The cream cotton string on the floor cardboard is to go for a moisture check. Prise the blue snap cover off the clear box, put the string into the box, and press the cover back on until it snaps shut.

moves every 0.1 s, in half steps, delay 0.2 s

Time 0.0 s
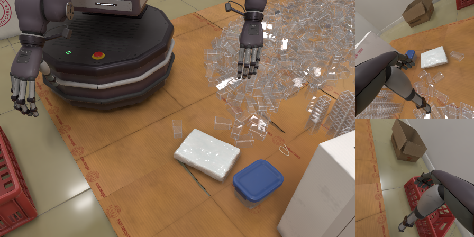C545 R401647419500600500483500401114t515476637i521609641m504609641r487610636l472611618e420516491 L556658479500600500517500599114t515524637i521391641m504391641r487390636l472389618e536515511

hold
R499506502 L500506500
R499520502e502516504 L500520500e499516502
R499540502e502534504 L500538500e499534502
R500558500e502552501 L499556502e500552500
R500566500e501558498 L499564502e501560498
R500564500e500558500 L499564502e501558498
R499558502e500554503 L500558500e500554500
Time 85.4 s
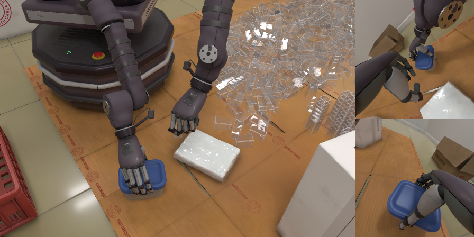C545 R474705392524597495516491402107t515479639i521600641m504600641r487601637l471602622e431602489 L505676414506600494571500570009t516476621i516439623m507465580r491468570l478469563e525543477

R492504504
R485504507
R475504512
R469504517
R462504520
R462504522e488444472
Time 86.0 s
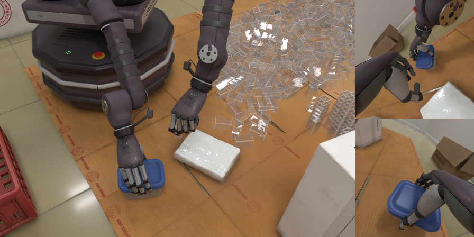C545 R471706393524597495516491402106t516479639i521600641m504600641r487601637l471602622e431598488 L505676414506600494571500570009t516476621i516439623m507465580r491468570l478469563e525543477

R466504520m500487499l502495502e485450472
R474504516e484460477
R482504512e490474486
Re494486491
hold
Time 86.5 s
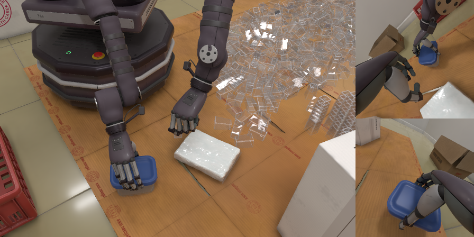C545 R466706396524597495516491402106t516479639i521600641m504601641r487601637l473602622e429589484 L505676414506600494571500570009t516476621i516439623m507465580r491468570l478469563e525543477

Rl500496501
hold
hold
R498512503
R495520507
R494528508
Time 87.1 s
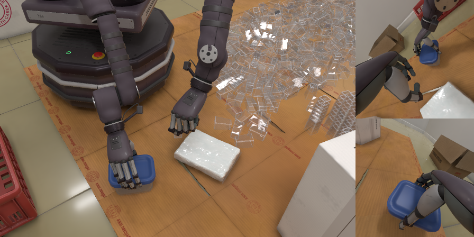C545 R465706397524597495516491402106t516479639i521600641m504601641r487601637l472602621e429589483 L505676414506600494571500570009t516476621i516439623m507465580r491468570l478469563e525543477

R494538513
R491546516l500494502
R490550518t500550505i499474499r500494500l500499500
R489556519
R488560521
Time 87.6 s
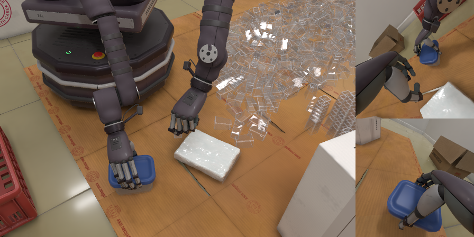C545 R465706397525597494516489402106t517480639i521600641m504601641r488601636l472602621e429590483 L505676414506600494571500570009t516476621i516439623m507465580r491468570l478469563e525543477

R488560521
hold
hold
R491544516
R493528510
R497514505
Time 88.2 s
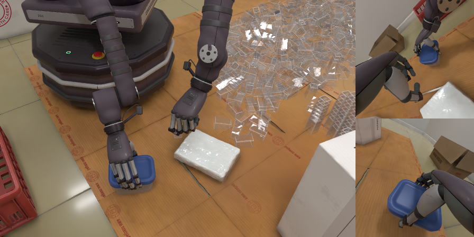C545 R465707397525597494517490402105t518482639i521602640m504602640r487602636l472604620e428590483 L505676414506600493571500570009t516476621i516440623m507465580r491468570l478469563e525543477

R500502500
R501494498
R501490498
R501488498
R500484497
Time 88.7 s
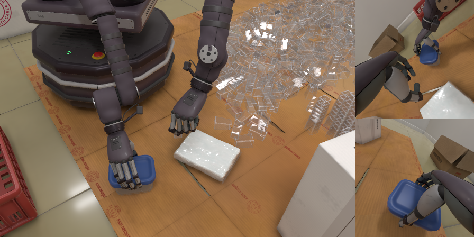C545 R465706397524597495516491402105t517482640i520602640m503603641r487602636l472604620e429589483 L505676414506600494571500570009t516476621i516439623m507465580r491468570l478469563e525543477

hold
hold
R499498502
R500498500
hold
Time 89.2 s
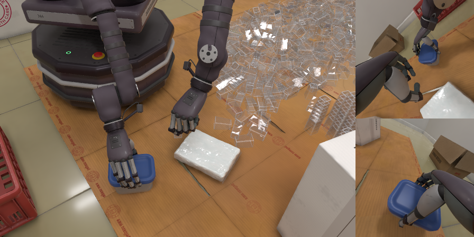C545 R465704397524597495516491402105t518482640i520603640m503603641r487603636l472604620e429587483 L505676414506600494571500570009t516476621i516439623m507465580r491468570l478469563e525542477

hold
R500500500
hold
R500506500
R500512500
R500516500
R499514502
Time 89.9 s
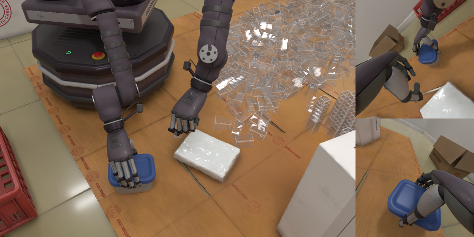C545 R465704397524597495516491402105t518482640i520603640m503603641r487603636l472604620e429587483 L505676414506600494571500570009t516476621i516439623m507465580r491468570l478469563e525542477

R499510502
R500504500
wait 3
Lt500503505i499495505m500500505r500500501
Lt501516515i499481513m499495524r499500516l500502507
Lt502534518i502465516m497471549r498486545l498501533
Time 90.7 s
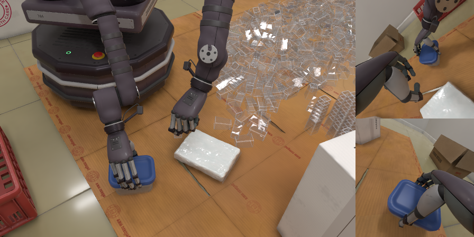C545 R465706397524597495516491402105t518482640i520603640m503603641r487603636l472604620e429589483 L505676414506600494571500570010t516477623i515438625m507465581r491468570l478469563e525543477

Lt502539509i505461510m497435551r497451560l494471558
Lt498530500i506474503m499440532r497425544l492434549
Li504488500m501460508r499448517l494427519
Rt497547504i500471500m501485499r501493500l500496501 Lm501483500r500478501l501457498
Lm500492499r500489499l503483494
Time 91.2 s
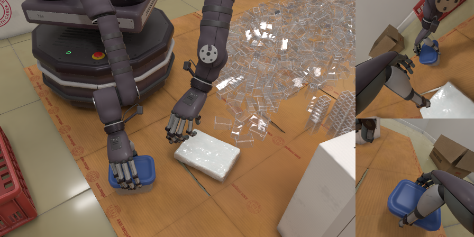C545 R465706397524597495516491402105t518482640i520603640m503603641r487603636l472604620e429589483 L505676414506600494571500570109t516522638i520393640m504402641r488407637l470422627e525543477

Rt497538505i500477501m501488500r501494500l500497501 Ll502492496
Rt499514503i500491501m500495500r500498500l500499501
Rt500499500i500501500m500501500r500501500l500500501
Rt500497499i500503500m500503500r500503500l500503500
Rt500497499i500504500m500505500r500505500l500507498
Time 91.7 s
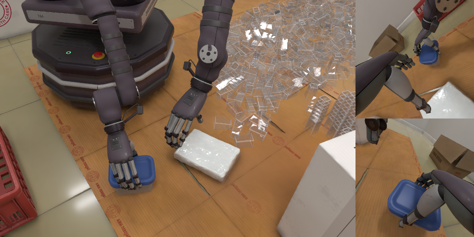C545 R465706397524597495516491402107t517481639i521603640m504603641r487603636l472604620e429589483 L505676414506600494571500570114t515524637i521391640m504391640r488390636l472390619e525543477

Rt499496499i500506500m500505500r500506500l500506497
Rt498496498i500504500
Rt498498499i500501500l500502499
hold
hold
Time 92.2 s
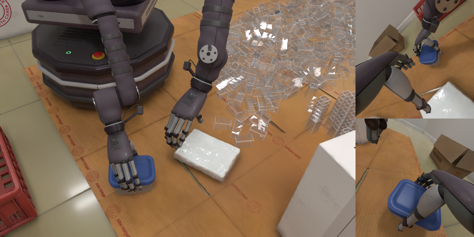C545 R465706397524597495516491402114t516475637i521610640m503610641r487610636l472608620e429589483 L505676414506600494571500570114t515524637i521391640m504391640r488390636l472389618e525543477

hold
Rt500501500
hold
hold
hold
Rt501500500
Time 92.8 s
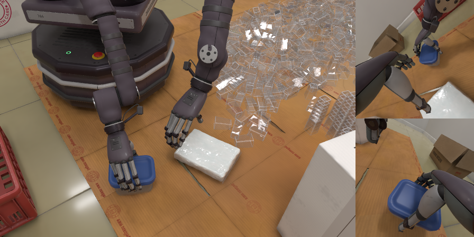C545 R465706397524597495516491402114t516476637i521610640m503610641r487610636l472611618e429589483 L505676414506600494571500570114t515524637i521391640m504391640r488390636l472389618e525543477

Rt500500501
hold
Rt499500500
hold
hold
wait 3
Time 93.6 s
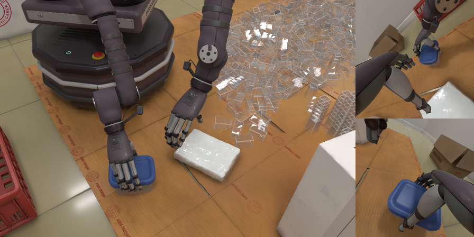C545 R465706397524597495516491402114t515476637i521610640m503610641r487610636l472611618e429589483 L505676414506600494571500570114t515524637i521391640m504391640r488390636l472389618e525543477

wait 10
R500498500 L497500500500498500500
R497480500 L483502493501488506500
R493454500 L465506488500474510500
R478426504 L451508483502464514500
R459408510e474374474 L445510481501460516500
R430412519e452364467 L443510477501458516500
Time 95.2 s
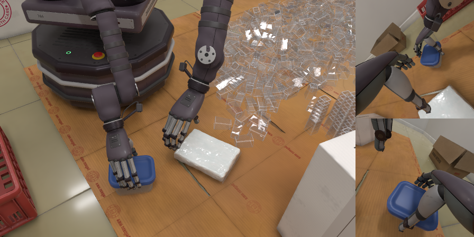C545 R464700397524597495516491402114t515476637i521610640m503610641r487610636l472611618e428582482 L500677412502600495563503577114t515524637i521391640m504391640r488390636l472389618e526544477

R404426528e427368458 L440510478500458517500
R384442536e410384454 L440510478500456517500
R378452539e399398456 L442510479500456517500
R376458538e396408464 L442510479500456517500
R379462537e399422470 L442512479500458517500
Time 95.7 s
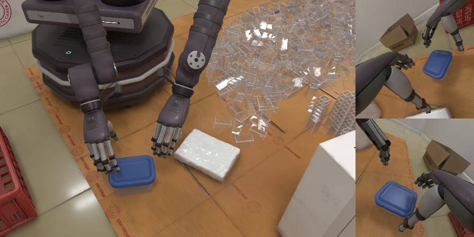C545 R445685402524597495515491402114t515476637i521610640m504610641r487610636l472611618e415557474 L488679407492600495537508593114t515524637i521391640m504391640r488390636l472389618e533554480

R387466533e406432478 L437516478500458517500
R398470531e414444484 L436522477500458517500
R413474527e426452490 L432532475500458517500
R429478521e439462494 L430542475501460516500
R452486516e458474497 L433548477501466513500
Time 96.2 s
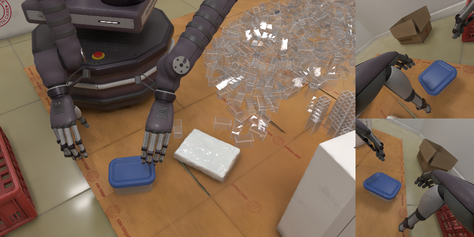C545 R423678409524597495516491402114t515476637i521610640m504610641r487610636l472611618e396544469 L475683402482598492507509599114t515524637i521391640m504391640r488390636l472389618e539577484

Re476484500 L438548481500472510500
R490498503 L450544484500478507500
L460536487498484506500
L476524493
hold
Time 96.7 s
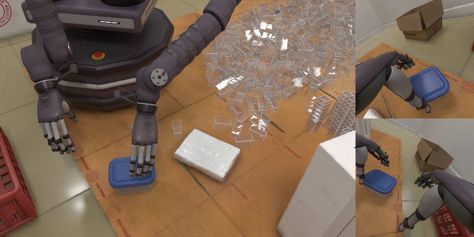C545 R417676410524597495516491402114t515476637i521610640m504610641r487610636l472611618e391541468 L463691398476596489486508599114t515524637i521391640m504391640r488390636l472389618e535598483

hold
L497502500
hold
hold
hold
hold
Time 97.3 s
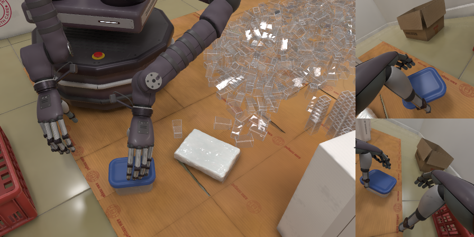C545 R417676410524597495516491402114t515476637i521610640m504610641r487610636l472611618e391541468 L461693398476596488485508598114t515524637i521391640m504391640r488390636l472389618e534601482

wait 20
L494520498500498500500e493520500
L488540496e485534497
L485554494e479546495
L485556494
L486550495
L488542496
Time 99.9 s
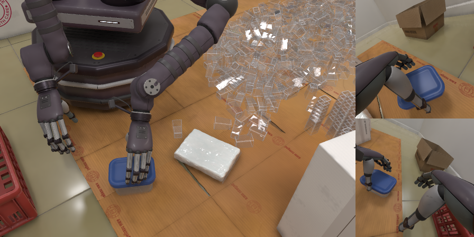C545 R417676410524597495516491402114t515476637i521610640m504610641r487610636l472611618e391541468 L459700397476596488484508598114t515524637i521391640m504391640r488390636l472389618e532607482

L493526495
hold
hold
L500502500
hold
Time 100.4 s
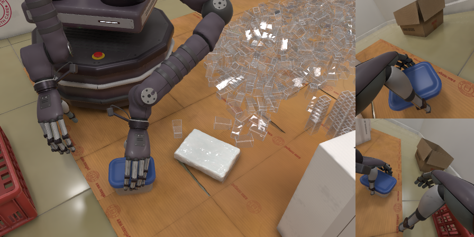C545 R417676410524597495516491402114t515476637i521610640m504610641r487610636l472611618e391541468 L458705396475596488484508598114t515524637i521391640m504391640r488390636l472389618e529611481

hold
Lt500489502i500505500m500505500r500505500l501504502
hold
Lt500490501i500505500m500506500r500505500
Lt499495501i500502500m500502500r500501500l500504501
Lt499489502i500507501m500504500r500502500l500502501
Lt499481504i500510502m500506501r500503500l500502501
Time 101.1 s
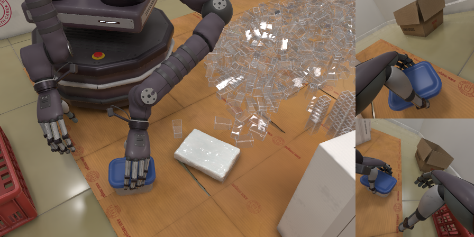C545 R417676410524597495516491402114t515476637i521610640m504610641r487610636l472611618e391541468 L458706396476596488484508598106t516516639i521394640m504394640r488394636l472393620e529611481

Lt499477504i500511502
Lt499477503i500512502m500507501r500503501
Lm500507500r500504501
hold
Li500513501r500503500
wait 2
L508476499t497480502i500514501m501509500r501504501
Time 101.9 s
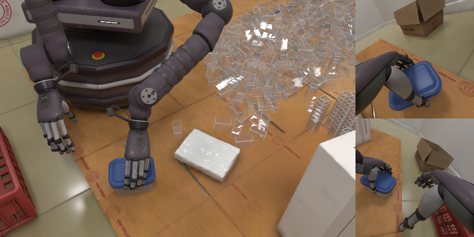C545 R417676410524597495516491402114t515476637i521610640m504610641r487610636l472611618e391541468 L458705396476596488484508598104t517514640i521394640m504394640r487394636l472393620e529611481

L521450498500498500500e521464508
L549428490500492500500
L576422485500488500500t495481501i500516502
L605440476500486500500e539432525
L623464471500484500500
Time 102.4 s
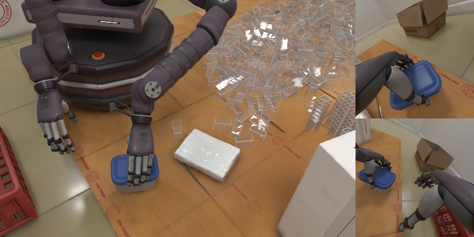C545 R417676410524597495516491402114t515476637i521610640m504610641r487610636l472611618e391541468 L464696395476596487480508598104t517512641i521393640m504392640r488392636l472392620e534603482

L636486466500482500500
L642494465498482499500e521462519
L645498464498482499500t494483501i500518502m500512501r501505501l501504502e517466517
L645500467498480499500e514470515
L645500474498480499500e512466511
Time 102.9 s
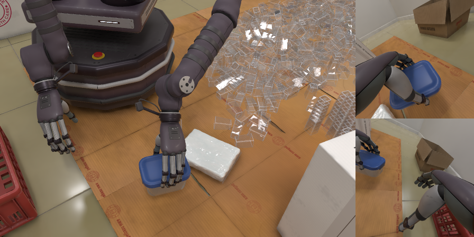C545 R417676410524597495516491402114t515476637i521610640m504610641r487610636l472611618e391541468 L491692388478596485469508595104t517511641i521392640m504392640r488392636l472391619e539594487

L648500484498480499500t494483501r501505501l501502501e512466514
L648498494500480500500e513466516
L650498502500480500500e511466512
L649498507498480499500e509466509
L646500507498480499500e503466500
